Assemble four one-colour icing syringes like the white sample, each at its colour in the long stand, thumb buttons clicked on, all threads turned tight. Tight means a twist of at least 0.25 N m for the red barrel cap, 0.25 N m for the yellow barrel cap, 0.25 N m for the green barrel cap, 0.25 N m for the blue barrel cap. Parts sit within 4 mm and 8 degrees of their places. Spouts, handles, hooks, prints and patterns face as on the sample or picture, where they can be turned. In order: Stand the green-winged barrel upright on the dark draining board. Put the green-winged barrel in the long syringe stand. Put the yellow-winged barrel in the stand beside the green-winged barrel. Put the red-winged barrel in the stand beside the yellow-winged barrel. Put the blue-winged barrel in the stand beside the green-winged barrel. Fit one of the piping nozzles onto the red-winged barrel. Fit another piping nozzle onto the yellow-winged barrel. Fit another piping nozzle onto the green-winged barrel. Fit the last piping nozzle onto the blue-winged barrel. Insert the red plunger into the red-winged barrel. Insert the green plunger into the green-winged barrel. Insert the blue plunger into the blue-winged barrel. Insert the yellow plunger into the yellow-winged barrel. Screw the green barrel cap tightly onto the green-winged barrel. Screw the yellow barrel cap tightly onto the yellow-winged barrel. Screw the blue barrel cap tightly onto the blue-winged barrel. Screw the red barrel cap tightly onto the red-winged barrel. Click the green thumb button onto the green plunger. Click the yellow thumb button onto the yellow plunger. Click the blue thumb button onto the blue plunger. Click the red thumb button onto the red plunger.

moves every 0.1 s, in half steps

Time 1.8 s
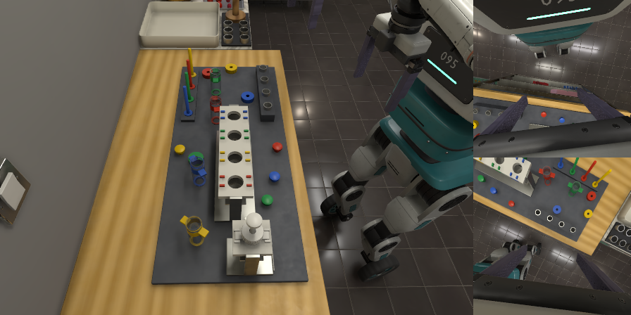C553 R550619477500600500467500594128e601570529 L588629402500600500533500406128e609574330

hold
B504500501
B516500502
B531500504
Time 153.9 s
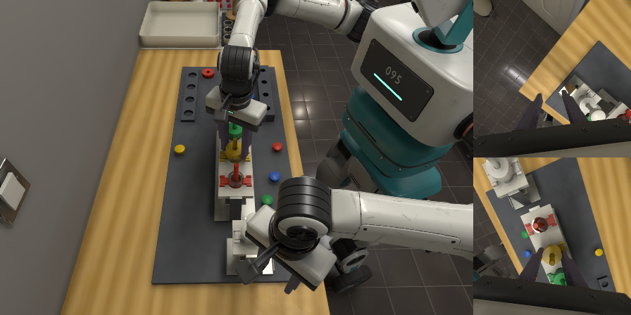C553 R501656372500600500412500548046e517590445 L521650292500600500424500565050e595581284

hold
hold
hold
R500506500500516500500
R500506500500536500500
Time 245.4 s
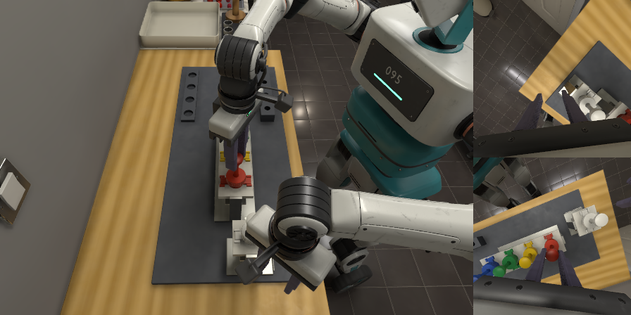C553 R501640352500600500452500412031e529578422 L521650292500600500424500565050e595581284

hold
hold
hold
R500506500
R500514502
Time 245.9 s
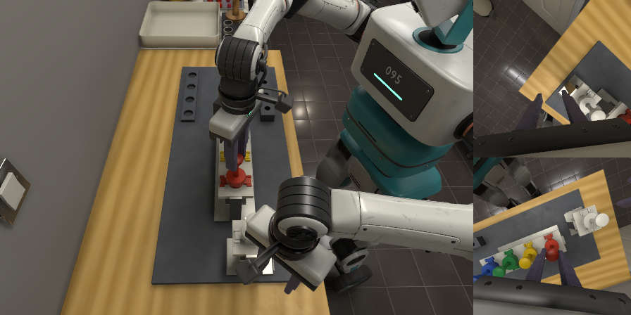C553 R501641353500600500452500412031e529578423 L521650292500600500424500565050e595581284

R500518502
R500518502
R500522500
R500528500
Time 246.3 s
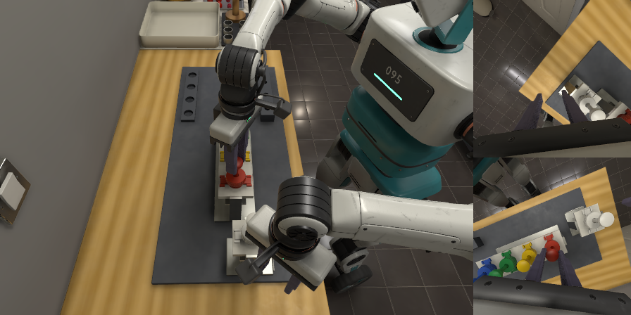C553 R501644353500600500452500412031e527579424 L521650292500600500424500565050e595581284

R500532500
R500542500
R498544500
R498542500
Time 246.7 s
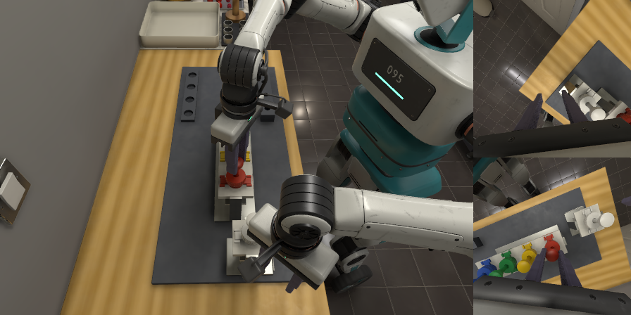C553 R502644353499600499452499412031e527579424 L522649292500600500424500565050e595581284

R498524498
R498506498
R500502500
R500500500500500500514
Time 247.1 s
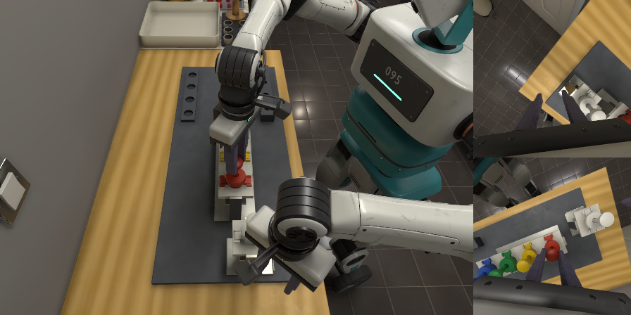C553 R501644353500600500452500412031e528580423 L521650292500600500424500565050e595581284

hold
hold
hold
R500498500
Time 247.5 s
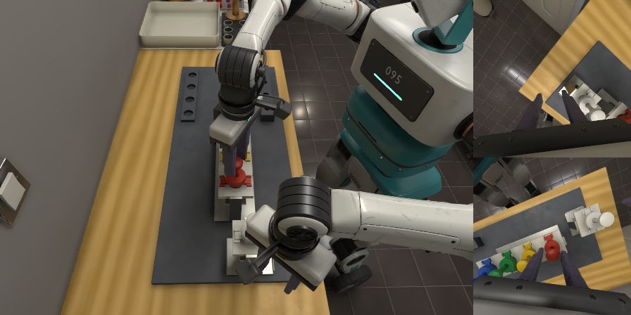C553 R501644353500600500452500412045e528579423 L521650292500600500424500565050e595581284

hold
hold
hold
R500478500
R504454504500500500525
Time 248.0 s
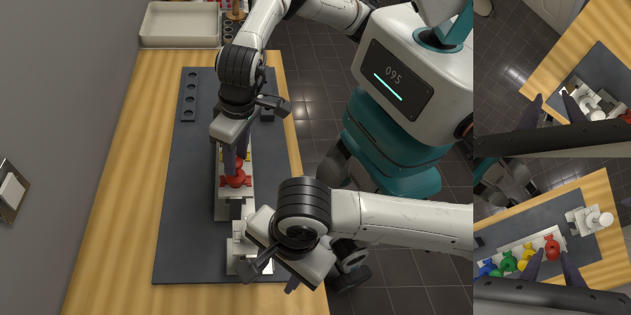C553 R501642353500600500452500412045e528579423 L521650292500600500424500565050e595581284

R518438520
R535436543
R551450565
R563470578e502452594
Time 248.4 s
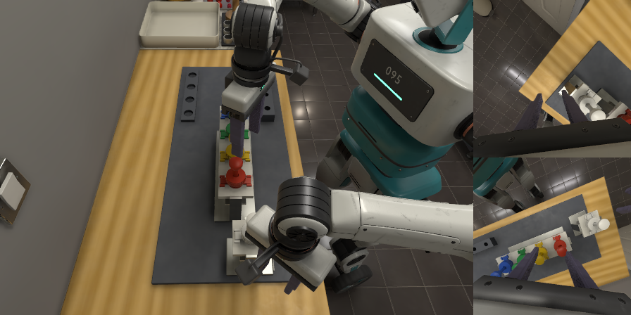C553 R508630361499600500452499412070e529570434 L521650292500600500424500565050e595581284

R567482583
R565484580
R553486563
R537492544
